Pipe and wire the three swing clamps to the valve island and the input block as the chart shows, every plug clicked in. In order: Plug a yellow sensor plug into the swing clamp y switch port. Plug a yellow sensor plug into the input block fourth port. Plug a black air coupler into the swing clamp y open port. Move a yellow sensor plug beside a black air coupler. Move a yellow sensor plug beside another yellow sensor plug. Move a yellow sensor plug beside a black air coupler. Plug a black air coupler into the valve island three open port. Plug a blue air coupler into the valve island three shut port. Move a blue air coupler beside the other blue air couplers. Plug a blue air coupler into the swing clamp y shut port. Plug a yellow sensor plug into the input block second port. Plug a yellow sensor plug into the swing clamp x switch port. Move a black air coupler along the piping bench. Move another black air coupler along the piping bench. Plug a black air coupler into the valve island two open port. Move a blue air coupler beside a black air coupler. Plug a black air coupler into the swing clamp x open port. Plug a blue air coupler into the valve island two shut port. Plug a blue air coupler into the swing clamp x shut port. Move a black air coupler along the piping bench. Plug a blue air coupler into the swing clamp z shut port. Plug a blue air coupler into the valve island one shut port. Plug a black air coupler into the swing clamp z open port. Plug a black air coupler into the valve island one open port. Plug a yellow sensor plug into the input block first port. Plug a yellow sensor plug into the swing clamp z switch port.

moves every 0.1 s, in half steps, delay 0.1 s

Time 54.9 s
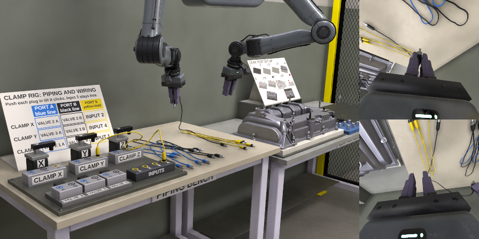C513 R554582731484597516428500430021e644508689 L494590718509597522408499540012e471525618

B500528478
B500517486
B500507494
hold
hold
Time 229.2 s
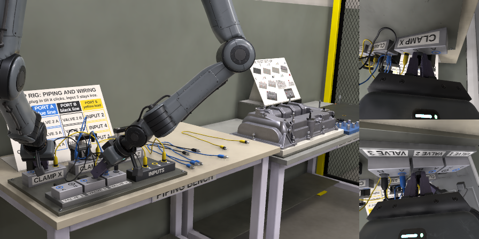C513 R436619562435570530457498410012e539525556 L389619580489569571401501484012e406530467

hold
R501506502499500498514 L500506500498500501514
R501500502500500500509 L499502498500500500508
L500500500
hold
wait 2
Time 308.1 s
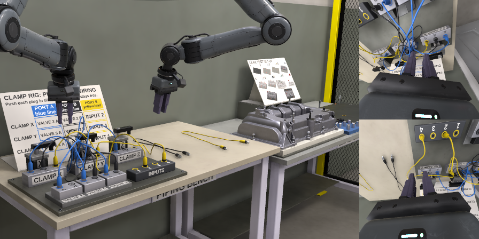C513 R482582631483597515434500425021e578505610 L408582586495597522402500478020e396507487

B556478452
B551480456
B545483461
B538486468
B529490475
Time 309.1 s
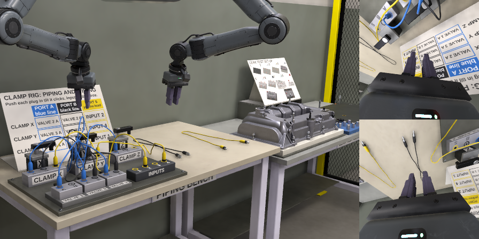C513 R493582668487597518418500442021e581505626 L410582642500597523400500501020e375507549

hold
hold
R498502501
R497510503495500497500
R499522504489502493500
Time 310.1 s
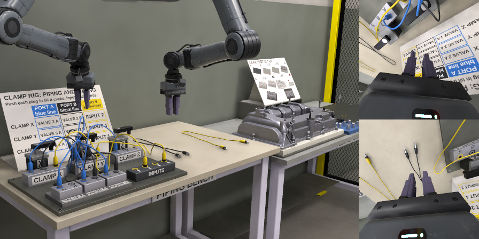C513 R493595669500600498416499445021e552519606 L409582642500597523400500501020e375507549

R500556506471506482500
R500554506471504482500
R502552506471504482500
R502552508471504482500
R502552508471504482500
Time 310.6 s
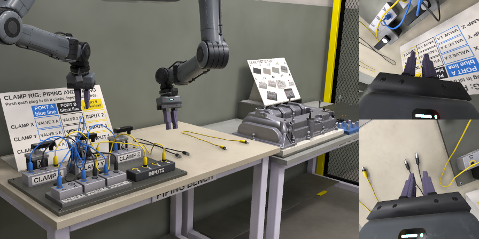C513 R494610671516594469414498450021e528528615 L410582642500597523400500501020e375507549

R500550506473506481500
R502544506476504483500
R502534506482502489500
R501522504487502493500
R500512500494502495500
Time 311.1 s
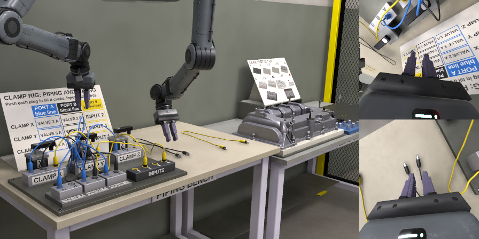C513 R494622672527581448412499453021e518532635 L410582642500597523400500501020e375507549

hold
R500500500500500500500
hold
hold
hold
hold
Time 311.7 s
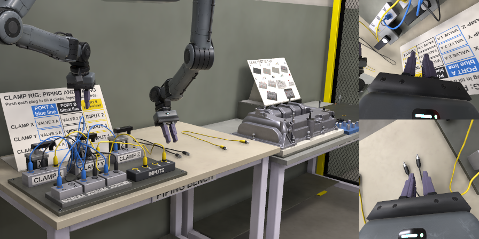C513 R494623672528580447411500454021e517532638 L410582642500597523400500501020e375507549

hold
hold
R499500498
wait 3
R509508482495500497500
R518518463490500495500
R525524452485498492500
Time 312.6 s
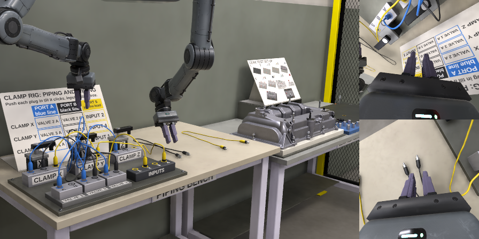C513 R494624671528579446411500454021e517532638 L410582642500597523400500501020e375507549

R525524454485498492500
R519522467490500495500
R512520477495500497500
R505520488
R503520495499500498479
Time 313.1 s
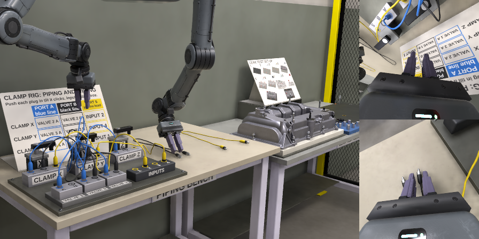C513 R500630660533571438412500453021e518532639 L410582642500597523400500501020e375507549

R502514499
R500506500
hold
hold
hold
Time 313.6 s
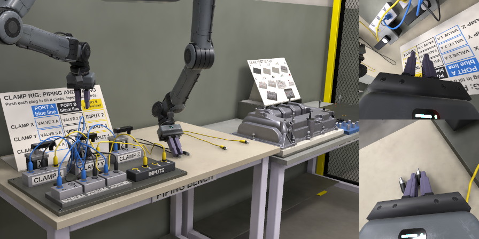C513 R500633660534570438412500453013e517532642 L410582642500597523400500501020e375507549

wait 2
R500498500
R500494500501500502500
R500476500506500505500
R500456500513500507500
R497450499516498510500
R492450502518496511500
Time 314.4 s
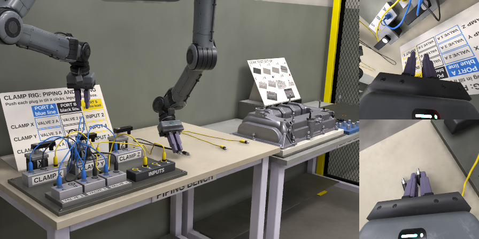C513 R500628660531575441412500453012e520532633 L410582642500597523400500501020e375507549

R480456509519490515500
R470462512519484519500
R461464516519480521500
R457464518520478523500
R457466518520478523500
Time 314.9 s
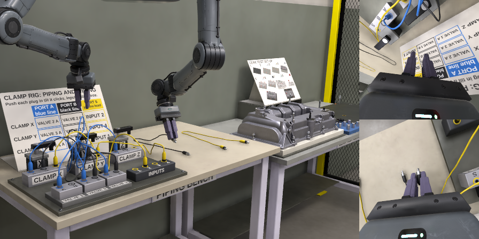C513 R494616662523588460418496443012e525529619 L410582642500597523400500501020e375507549

R457468518519480521500
R457466518519480521500
R455464516520478523500
R457466518520478523500
R455466518520480523500
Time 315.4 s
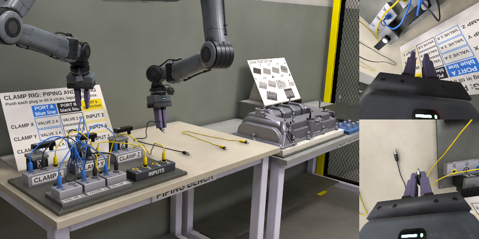C513 R481606667510598482434492426012e533528616 L410582642500597523400500501020e375507549

R455464518520480523500
R455462518520480523500e550498539
R455462518520478523500e557496553
R457464516520478523500
R462470512517482520500
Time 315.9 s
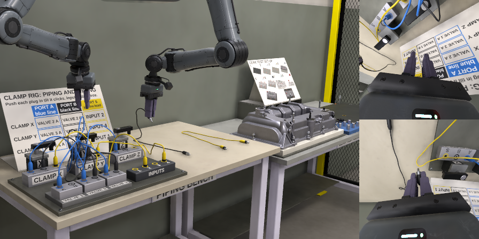C513 R469596672490599501452496412012e546527625 L410582642500597523400500501020e375507549

R472476511511488515500
R483486505507494508500
R494496500503498503500
hold
hold
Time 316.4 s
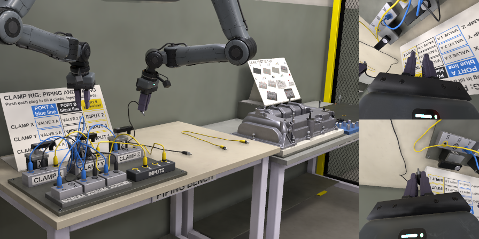C513 R462590674478597510461500408012e555525635 L410582642500597523400500501020e375507549

hold
hold
hold
hold
hold
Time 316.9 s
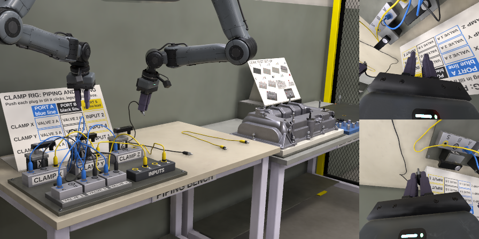C513 R462590674478597509461500408012e555525635 L410582642500597523400500501020e375507549

B500496503
B501489509
B502480516
B503472521
B504465527
B506458532
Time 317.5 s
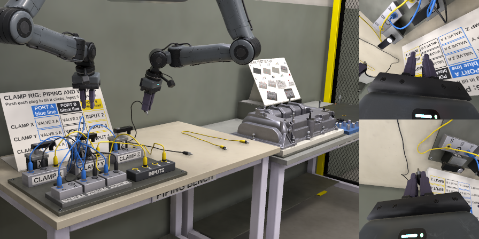C513 R467590677478597508465500406012e561525642 L416582643499597523400500497020e385507548

B507452537
B507447541
B508443545
B509438548
B510435550
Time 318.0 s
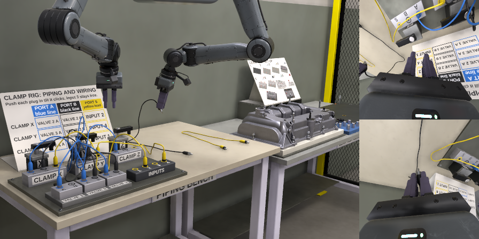C513 R482590689477597505480500402012e580525669 L436582648496597523402500482020e420507550

B510433551
B510433552
B510433553
B510433552
B510434551
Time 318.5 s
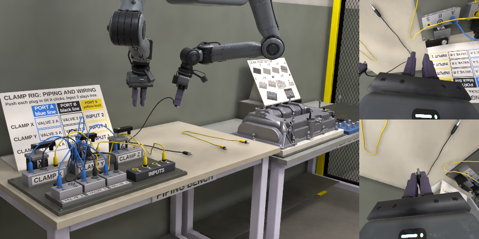C513 R499590709476597500500500400012e599525709 L462582660492597521407500463020e466507560

B510438548
B509442546
B508446542
B506450538
B505456534
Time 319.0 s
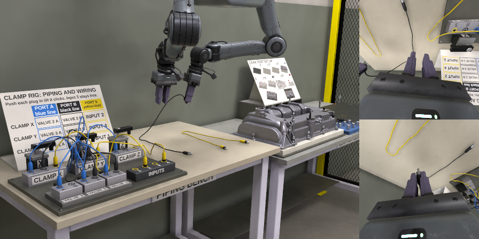C513 R510590731476597496518500402012e609525748 L484582675488597519416500446020e506507578

B505463529
B504471523
B503478517
B502486511
B500494505
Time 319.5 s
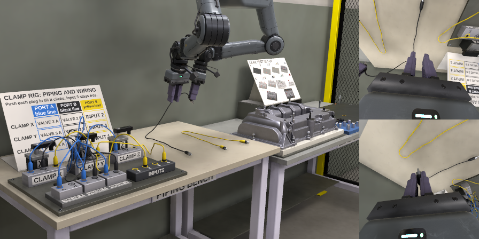C513 R515590743477597493528500404012e611525771 L494582685486597518422500438020e526507591

hold
hold
hold
hold
hold
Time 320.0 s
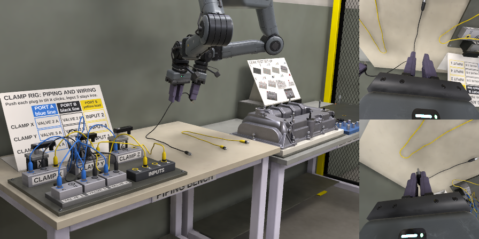C513 R515590744477597493529500404012e611525773 L495582686486597518422500437020e528507592

L500510500494500495500
L501524497489500491500
L505538494483498486500
L505548490478498482500
L506554492477498480500
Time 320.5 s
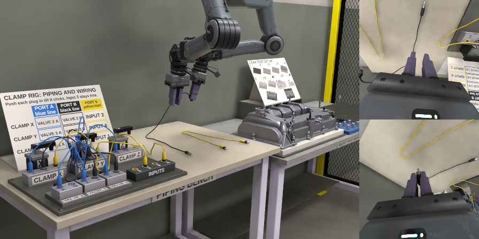C513 R515590744477597493529500404012e611525773 L495587685492599510423500437020e536511599

L508556491474498479500
L505556490474498477500
L503554491474498477500
L506554492474498479500
L505552490474498479500
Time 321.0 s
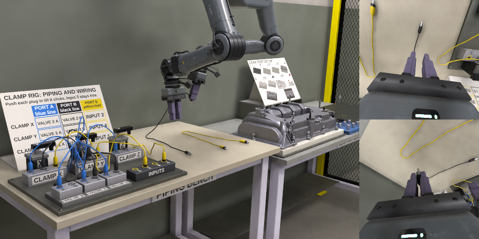C513 R515590744477597493529500404012e611525773 L497603682513598486424501435020e541522620

L506552492474498477500
L506552492474498479500
L504548492475498481500
L504544492478498482500
L503532495483498486500
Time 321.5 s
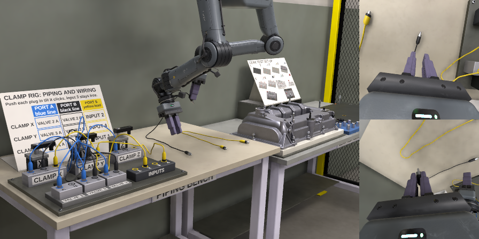C513 R515590744477597493529500404012e611525773 L499618680533587463425500434020e531529637

L501520496489500491500
L499510498494500495500
hold
hold
hold
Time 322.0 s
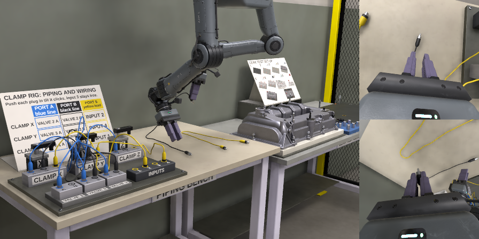C513 R515590744477597493529500404012e611525773 L499623679540580455426500433020e525531644

hold
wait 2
L517510486494506495500
L531518473491512492500
L540522466489514491500
L541524464489514491500
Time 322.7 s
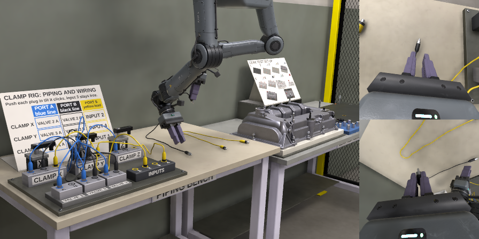C513 R515590744477597493529500404012e611525773 L504625675540576450422500437020e525531643

L533522471491512492500
L522522478494508495500
L511522488497504497500
L505520494497500499480
L502514499
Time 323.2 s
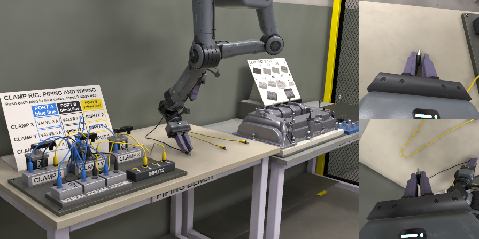C513 R515590744477597493529500404012e611525773 L510632669540570441417500444020e522531644

L502506499
L500502500
hold
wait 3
L500498500
L500494500503500501500
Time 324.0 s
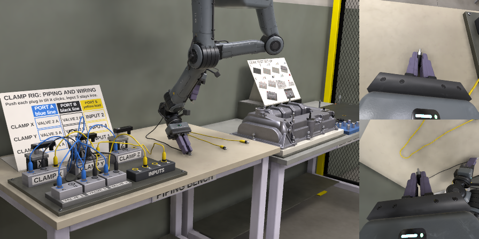C513 R515590744477597493529500404012e611525773 L511633669540570441417500444012e522531645

L500476500508500504500
R503498501 L500458500511500507500
R509494508501508502500 L499450498514500510500
R516490518501516502500 L496450501517498514500
R527484527501522504500 L488448508520496517500
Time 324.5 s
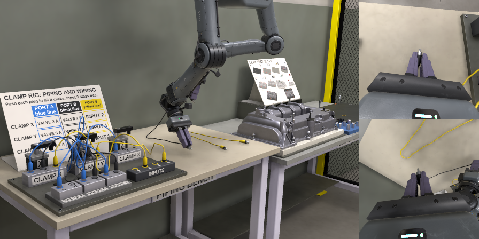C513 R516590745476597494526500404012e612524774 L510625669536577447417500444012e528529635

R536480533500530506500 L480448510521494519500
R539478538500532506500 L475448514524492522500
R539476538502532506500 L471448515526490523500
R539476536502534506500 L469448516526490523500
R537478539500534506500 L472450517524492524500
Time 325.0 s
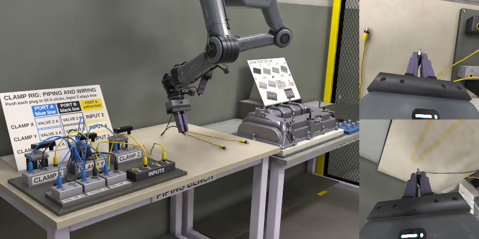C513 R526584754471596501499501400012e624514785 L505610672522592468421497438012e537523620

R539478538500534506500 L471448515524492524500
R539476536502534506500 L469448514526492523500
R539478538501532504500 L469448516526490523500
R537480539501530504500 L469446516524490524500
R529484531501524504500 L469446516524492524500
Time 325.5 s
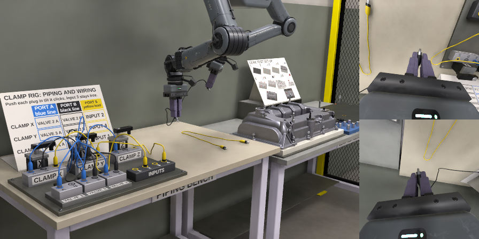C513 R537578764468594511467500406012e632501797 L496596677502600493428496431012e540515606

R519488521501518504500 L469444514526492521500
R509494510 L469444516526492523500e438460436
R504498505 L472446517524490524500e396458430
L471452509521492521500e414464452
L484464509517494514500e456476474
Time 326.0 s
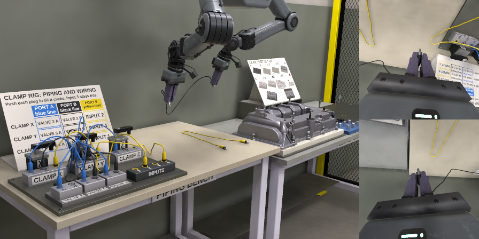C513 R541575769468593516455500411012e634497800 L488580681479596516435498424012e524505589

L493482504509498508500
hold
hold
hold
hold
